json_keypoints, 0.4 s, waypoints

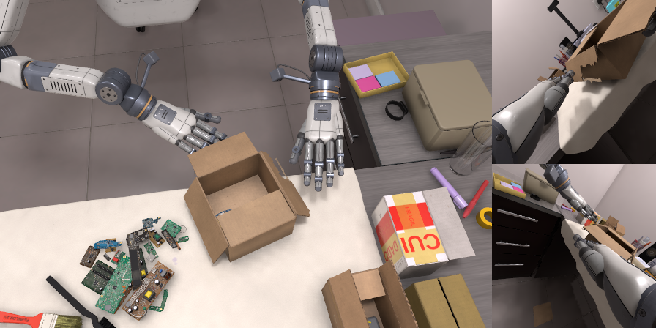R 312 61 765, 4 33 -94, 57 77 29, 29, tips 56 103 74, 26 141 101, 5 154 102, -17 145 97, -39 121 88. L 422 312 788, 41 2 -91, -88 30 -38, 28, tips 56 -104 74, 26 -141 100, 4 -153 102, -18 -144 98, -39 -121 88. Camera 865 98 1584, -50 7 -86, 14 99 0
{"right": {"points": [307.4, 22.1, 878.3, 298.2, 42.7, 757.9, 325.9, 80.3, 772.1], "thumb": [55.8, 103.5, 74.0], "index": [26.1, 140.7, 100.6], "middle": [4.7, 153.9, 101.8], "ring": [-17.3, 145.0, 96.9], "little": [-39.2, 121.1, 87.7]}, "left": {"points": [373.7, 309.4, 897.4, 401.1, 319.3, 778.5, 443.5, 304.9, 797.0], "thumb": [55.8, -103.5, 74.1], "index": [26.4, -141.2, 100.0], "middle": [3.8, -152.8, 102.4], "ring": [-17.6, -144.3, 97.6], "little": [-39.1, -121.1, 87.7]}}

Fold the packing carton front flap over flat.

{"right": {"points": [306.8, 22.7, 930.3, 297.6, 42.3, 809.7, 325.4, 80.2, 823.7], "thumb": [55.9, 103.6, 74.8], "index": [26.8, 142.4, 97.7], "middle": [4.8, 153.9, 101.8], "ring": [-18.3, 145.1, 97.0], "little": [-39.7, 123.0, 85.0]}, "left": {"points": [373.7, 309.5, 897.5, 400.9, 319.3, 778.5, 443.7, 304.9, 797.1], "thumb": [56.2, -103.4, 74.7], "index": [27.2, -143.6, 96.8], "middle": [3.9, -152.9, 102.3], "ring": [-17.8, -144.3, 97.6], "little": [-40.0, -122.6, 85.2]}}
